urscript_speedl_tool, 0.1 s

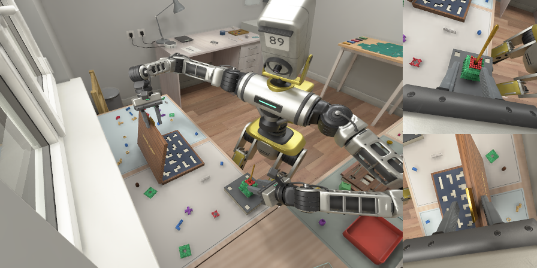R -205 532 676, 19 92 -34, -86 -1 -51, 44. L 202 641 436, -44 62 64, 82 0 57, 40. Base. Camera 759, 0 66 75, 100 0 0

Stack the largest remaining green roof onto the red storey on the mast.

speedl(in_tool([-0.028, -0.171, 0.046, -0.01, 0.19, 0.01]), a=5) # right
rq_move(153) # right
speedl(in_tool([-0.023, -0.144, 0.021, -0.08, -0.15, 0.05]), a=5) # left
rq_move(161) # left
set_base([0.000, 0.000, 0.00])
